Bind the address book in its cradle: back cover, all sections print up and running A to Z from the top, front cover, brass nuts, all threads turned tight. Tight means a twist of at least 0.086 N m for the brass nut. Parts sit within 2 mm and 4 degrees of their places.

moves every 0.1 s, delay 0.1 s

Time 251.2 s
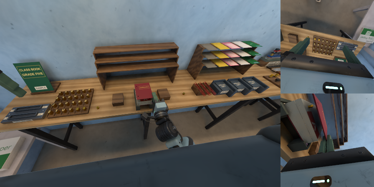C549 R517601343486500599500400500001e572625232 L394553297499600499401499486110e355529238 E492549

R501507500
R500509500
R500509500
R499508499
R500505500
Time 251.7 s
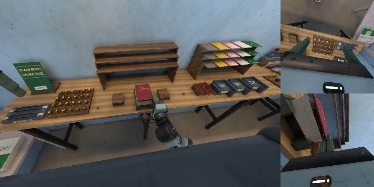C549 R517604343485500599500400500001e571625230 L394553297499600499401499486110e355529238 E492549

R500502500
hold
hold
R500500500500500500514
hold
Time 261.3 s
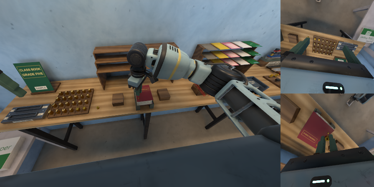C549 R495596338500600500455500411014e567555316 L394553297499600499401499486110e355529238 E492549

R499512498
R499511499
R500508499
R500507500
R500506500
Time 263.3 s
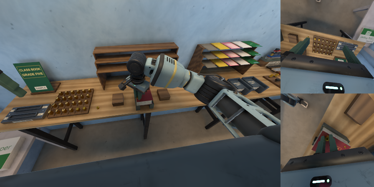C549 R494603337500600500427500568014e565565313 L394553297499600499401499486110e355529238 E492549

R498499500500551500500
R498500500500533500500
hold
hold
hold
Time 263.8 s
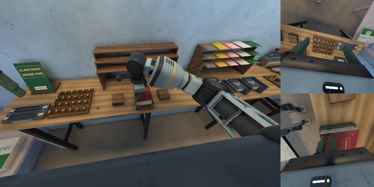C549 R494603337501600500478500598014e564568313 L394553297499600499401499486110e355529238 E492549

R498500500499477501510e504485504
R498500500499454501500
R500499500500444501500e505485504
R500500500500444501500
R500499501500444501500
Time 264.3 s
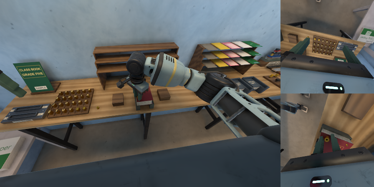C549 R493603337500600500424500565024e565562314 L394553297500600499401499486110e355529238 E492549

R501500500500444500500
R501500500500444500500e502492501
R500500500500444500500
R500500501500444500500
R500501500499444500500
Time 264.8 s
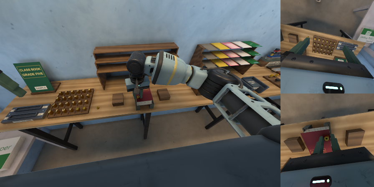C549 R493603337500600500405500468024e566558315 L394553297499600499401499486110e355529238 E492549

R500500500500444501500e502493501
R500500500500445501500
R501500500500445500500
R500501500500444500500
R500500500500444500500
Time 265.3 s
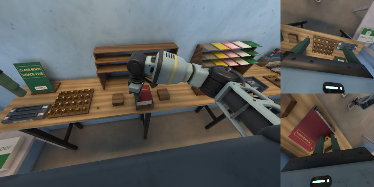C549 R493604337500600500478500402024e567556315 L394553297499600499401499486110e355529238 E492549

R500500500500444500500e501493501
R500500500500444500500
R500500500500445500500
R500501500500444501500
R500500500500444501500
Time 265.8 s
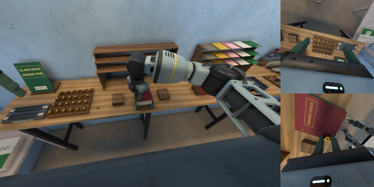C549 R493604337500600500573500432024e567554316 L394553297499600499401499486110e355529238 E492549

R501500500500444500500e501494501
R500500501500445500500
R500500501500444500500
R500500500500444500500
R500500500500444500500e501496500
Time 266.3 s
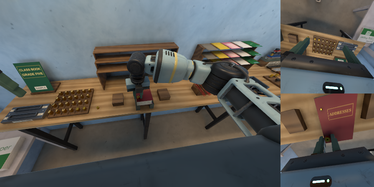C549 R494604337500600500596500528024e567552316 L394553297500600499401499486110e355529238 E492549

R500500500500452500476
R500500500500490500500
R500501500500532500500
R500501500500552500500e501502500
R500501500500556500500
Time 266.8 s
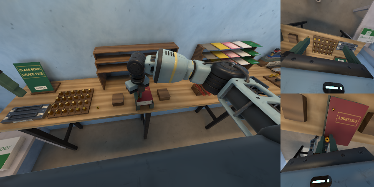C549 R494604337500600500590500544014e567552316 L394553297499600499401499486110e355529238 E492549

R500501499500557500500
R500501499500557500500e500503499
R500501499500556500500
R499501500500556500500
R499501500500556500500
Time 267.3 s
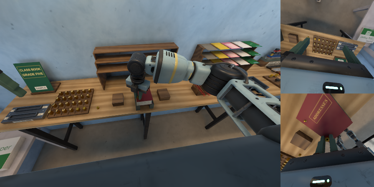C549 R494604337500600500583500444014e567553316 L394553297499600499401499486110e355529238 E492549

R499501500500555500500e499502500
R499501500500555500500
R499501500500556500500
R498501500500556500500
R498501501500557500500e498504500
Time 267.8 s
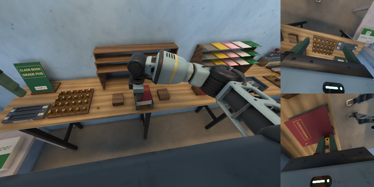C549 R494604337500600500495500400014e567555316 L394553297499600499401499486110e355529238 E492549

R498501501500557500500
R499501501500556500500
R499501501500556500500
R499501501500556500500e499504499
R499501501500556500500
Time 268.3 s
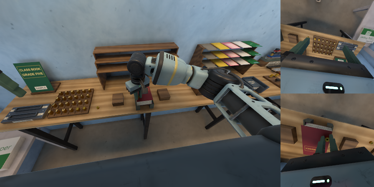C549 R494604337500600500416500445014e567558315 L394553297499600499401499486110e355529238 E492549

R499501501500556500500
R499501501500556500500
R500501501500557499500e498505499
R500501501500556499500
R500501501500557499500
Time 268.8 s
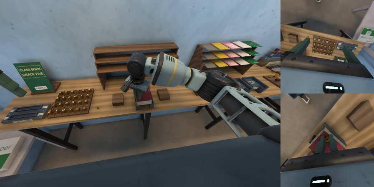C549 R494604337500600500416500554014e566561314 L394553297499600499401499486110e355529238 E492549

R500501501500556499500e498507499
R500501500500552500500
R501501500500533500500
hold
hold
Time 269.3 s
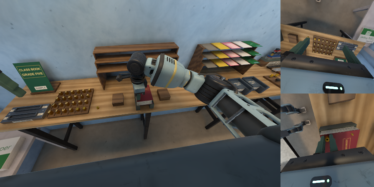C549 R494604337500600500481500598014e565564313 L394553297500600499401499486110e355529238 E492549

hold
R501501500500477500510
R501501500500454500509
R501501500500444500500e502490502
R500499501500444500500
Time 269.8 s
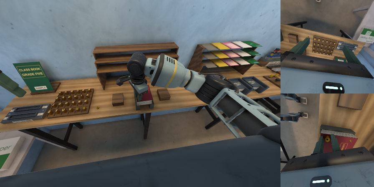C549 R494604337500600500442500581023e566564314 L394553297499600499401499486110e355529238 E492549

R500499501500444500500
R500500500500443500500
R500500500500444500500e501492502
R499500500500443501500
R500500500499444501500
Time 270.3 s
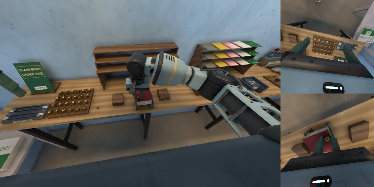C549 R494604337500600500400500491023e566559315 L394553297499600499401499486110e355529238 E492549

R500500500500444500500
R500500500500444500500e500492501
R500500500500444500500
R500499500500444500500
R500501499500444500500
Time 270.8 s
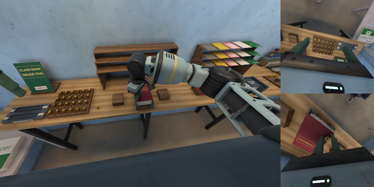C549 R494604337500600500457500409023e567556315 L394553297499600499401499486110e355529238 E492549

R500500500500443501500
R500500500500443500500e501494501
R500500500500444500500
R500500500500444500500
R500500500500444500500
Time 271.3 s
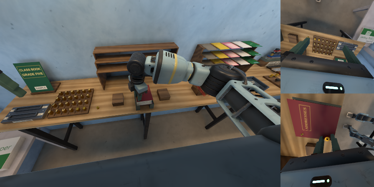C549 R494604337500600500557500418023e567554316 L394553297499600499401499486110e355529238 E492549

R500500500500443500500e500494501
R500500500499443501500
R500500500499444500500
R500500501500444500500
R500500500500443501500e501495500
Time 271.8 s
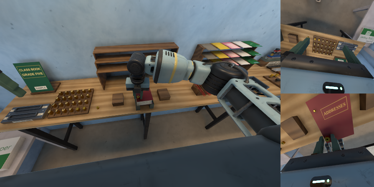C549 R494604337500600500600500508023e567552316 L394553297499600499401499486110e355529238 E492549

R500500500500444501500
R500499500500451501476
R500500500500490500500
R500500500500531500500
R500500500500552499500e500501500
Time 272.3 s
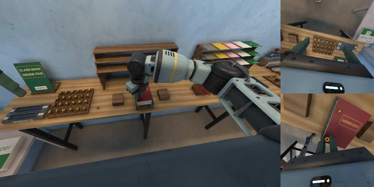C549 R494604337500600500574500568014e567551316 L394553297499600499401499486110e355529238 E492549

R500500500500557499500
R500500500500557499500
R500500500500556500500e500502500
R500500500500556499500
R500500500500556499500
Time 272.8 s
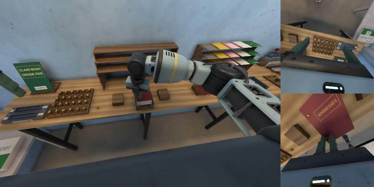C549 R494604337500600500593500464014e567553316 L394553297499600499401499486110e355529238 E492549

R500500500500556499500
R500500500500556499500e499502500
R500500500500556499500
R500500500500556499500
R500500500500557499500
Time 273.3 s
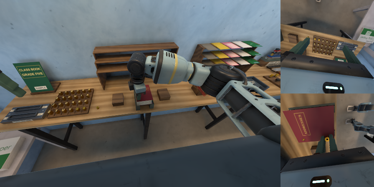C549 R494604337500600500516500401014e567554315 L394553297499600499401499486110e355529238 E492549

R499500500500556500500e499503499
R499500500500556500500
R499500500500556500500
R500500500500556500500
R500500500500557499500e499503500
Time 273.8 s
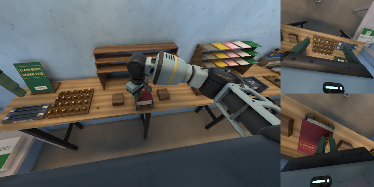C549 R494604337500600500423500436014e567558315 L394553297499600499401499486110e355529238 E492549

R500500500500556499500
R499500500500556500500
R500500500500556500500
R500500500500556500500e498505499
R500500500500556499500
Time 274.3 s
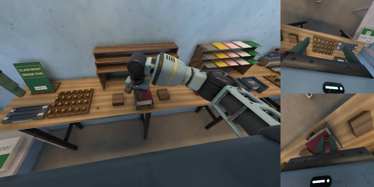C549 R494604337500600500403500524014e566561314 L394553297499600499401499486110e355529238 E492549

R500500500500557499500
R500500500500556499500e498506499
R500500500500552500500
R500500500500533500500
R500500500500512499500
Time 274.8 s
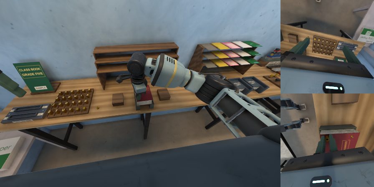C549 R494604337500600500476500597014e566564314 L394553297499600499401499486110e355529238 E492549

hold
R500500500500500500500
hold
R500500500500496500510
R500500500500477500500
R500500500500456500500
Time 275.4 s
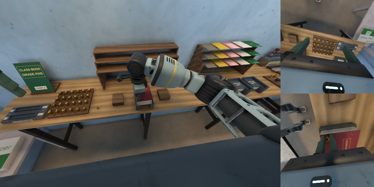C549 R494604337500600500474500597022e565564314 L394553297499600499401499486110e355529238 E492549

R500500500500446500500e502490502
R500500500500444500500
R500500500499444500500
R500501500499444500500
R500500500500444501500
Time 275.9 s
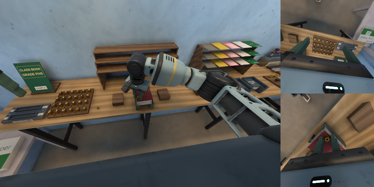C549 R494604337501600500405501531024e566561314 L394553297499600499401499486110e355529238 E492549

R500499500500444501500e503492502
R500500500500444500500
R500500500500444500500
R500500500500444500500
R500500500500443500500e501493501
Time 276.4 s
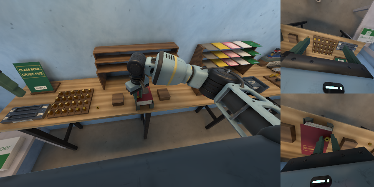C549 R494604337500600500425500434024e567558315 L394553297500600499401499486110e355529238 E492549

R500500500500443500500
R500499500499444500500
R500500500499444500500
R500500500500444501500e501494500
R500500500500444501500
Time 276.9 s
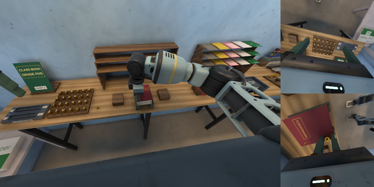C549 R494604337500600500519500402024e567555315 L394553297499600499401499486110e355529238 E492549

R500499500500444501500
R500501500500444500500
R500500500500444500500e500495501
R500500500500444500500
R500500500500444500500
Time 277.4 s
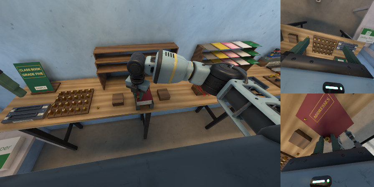C549 R494604337500600500591500458024e567553316 L394553297499600499401499486110e355529238 E492549

R500500500500444501500
R500500500500444501500e501495501
R500500500500444500500
R500500500500451500476
R500500500500490500500
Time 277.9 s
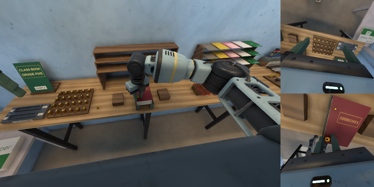C549 R494604337500600500577500564024e567551316 L394553297499600499401499486110e355529238 E492549

R501500500500532500500
R500500500500553500500e500501500
R500500500500556500500
R500500500500556500500
R500500500500556500500
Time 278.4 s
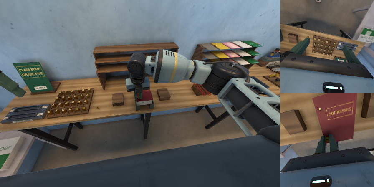C549 R494604337500600500600500505014e567552316 L394553297499600499401499486110e355529238 E492549

R500500500500556499500e499501500
R500500500500557499500
R500500500500556500500
R500500500500556500500
R500500500500556500500e499502499
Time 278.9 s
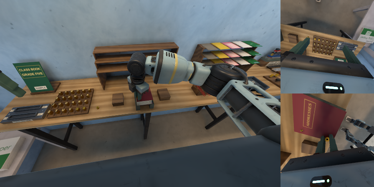C549 R494604337500600500563500422014e567554315 L394553297499600499401499486110e355529238 E492549

R500500500500555499500
R500500500500556499500
R499500500500557500500
R499500500500556500500e500503500
R500500500500556500500
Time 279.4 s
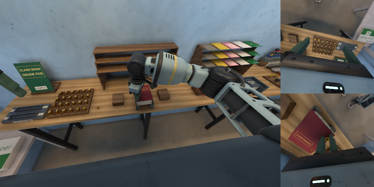C549 R494604337500600500455500410014e567557315 L394553297499600499401499486110e355529238 E492549

R500500500500557500500
R500500500500556500500
R499500500500556500500e499504499
R499500500500556499500
R500500500500557499500
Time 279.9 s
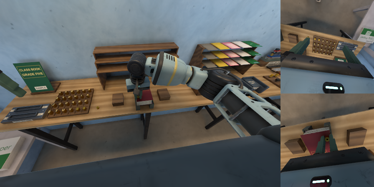C549 R494604337500600500400500493014e567559315 L394553297499600499401499486110e355529238 E492549

R500500500500557500500
R500500500500556500500e499505499
R500500500500556500500
R499500500500556499500
R499500500500552499500e498506499
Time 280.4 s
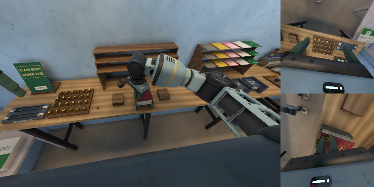C549 R494604337500600500444500583014e566562314 L394553297499600499401499486110e355529238 E492549

R500500500500533500500
hold
hold
hold
R500500500500477500510
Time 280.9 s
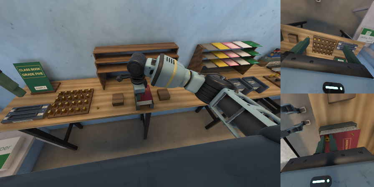C549 R494604337500600500480500598014e565564314 L394553297499600499401499486110e355529238 E492549

R500500500500454500500
R500500500500444500500
R500500500500444500500e502491502
R500500500499444501500
R500500500499444501500
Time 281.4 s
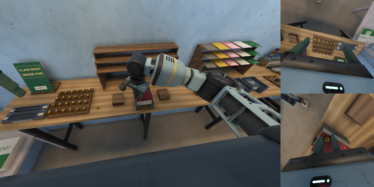C549 R494604337500600500413500550024e566561314 L394553297499600499401499486110e355529238 E492549

R500500500500444500500
R500499500500444500500e501491502
R500500500500444500500
R500500500500444500500
R500500500500444500500
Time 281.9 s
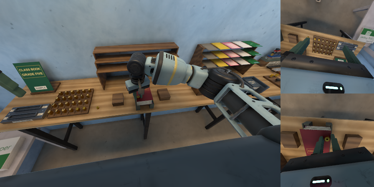C549 R494604337500600500408500460024e567558315 L394553297499600499401499486110e355529238 E492549

R500500500500443501500e501493501
R500500500500444501500
R500500500500444500500
R500500500500444500500
R500500500500444500500
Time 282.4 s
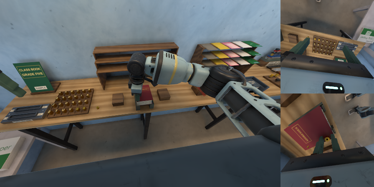C549 R494604337500600500488500401024e567555315 L394553297499600499401499486110e355529238 E492549

R500500500500444500500e500494501
R500500500500443500500
R500500500500444500500
R500500500500444500500
R500500500500444500500e501494500
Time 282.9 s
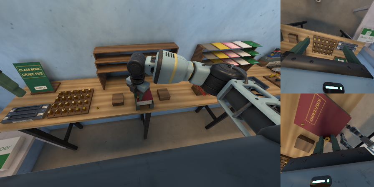C549 R494604337500600500586500448024e567553316 L394553297499600499401499486110e355529238 E492549

R500500500499444500500
R500499500499444501500
R500501500500444501500
R500500500500444501500e501496501
R500500500500452500476
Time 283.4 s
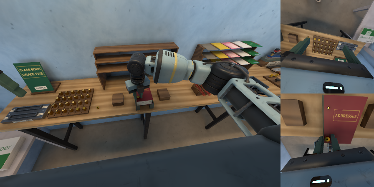C549 R494604337500600500588500548024e567552316 L394553297499600499401499486110e355529238 E492549

R500500500500490500500
R500499500500532500500
R500500500500553500500
R500500500500556500500e500500500
R500500500500556499500
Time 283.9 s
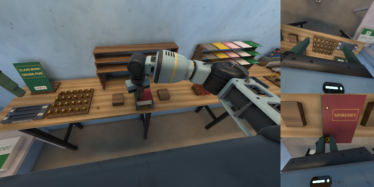C549 R494604337500600500597500525014e567552316 L394553297499600499401499486110e355529238 E492549

R500500500500556499500
R500500500500557499500
R500500500500556500500
R500500500500556499500e499501500
R500500500500557499500
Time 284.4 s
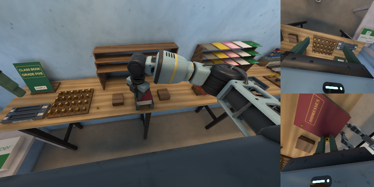C549 R494604337500600500571500429014e567554315 L394553297499600499401499486110e355529238 E492549

R500500500500556499500
R500500500500556499500
R500500500500556500500e499502499
R500500500500556500500
R500500500500557500500
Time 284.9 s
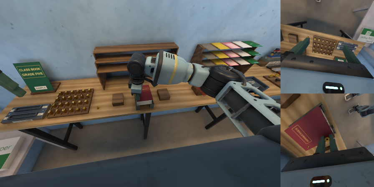C549 R494605337500600500475500403014e567556315 L394553297499600500401499486110e355529238 E492549

R500500500500556499500
R499500500500556499500e499504500
R499500500500556500500
R500500500500556500500
R500500500500555500500
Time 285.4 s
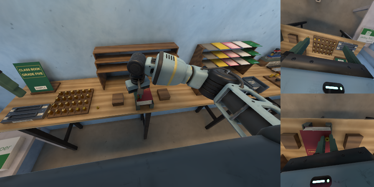C549 R494604337500600500404500473014e567558315 L394553297499600499401499486110e355529238 E492549

R500500500500556500500e499503499
R500500500500557499500
R500500500500557499500
R500500500500556499500
R500500500500556500500e498506499
